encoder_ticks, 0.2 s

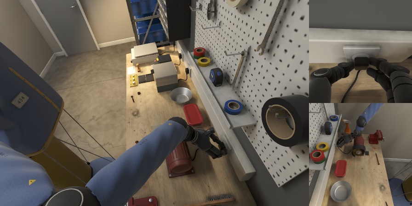R joints 93 37 -120 93 -34 -39 -130, 1007 -248 104, 73 -7 -68, -8 -100 1, 29, tips 0 -25 175, 15 27 178, -15 27 178. Torso joints 863. Camera 736 -604 885, -2 69 -72, 98 -13 -15
3108,2467,679,3104,1658,1604,571,29,0,-25,175,15,27,178,-15,27,178,863

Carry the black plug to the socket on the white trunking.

3108,2468,678,3103,1663,1605,568,32,0,-27,175,15,29,178,-15,29,178,863
